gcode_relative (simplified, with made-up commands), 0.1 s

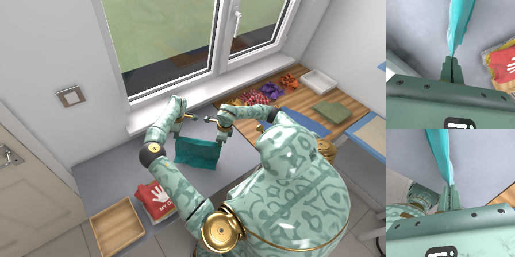R 418 -73 183, -5 4 -100, 70 -71 -6, 2. L 574 84 182, -5 5 -100, -70 71 7, 2. Base. Camera 32 397 1049, 49 -37 -79, -56 -83 5

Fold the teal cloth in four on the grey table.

T1 G91 G1 X5.5 Y-5.8 Z-7.6 A-0.7 B-0.7 C0.0 S0.0
T2 G91 G1 X5.8 Y-5.7 Z-7.4 A-0.6 B-0.6 C0.0 S4.1
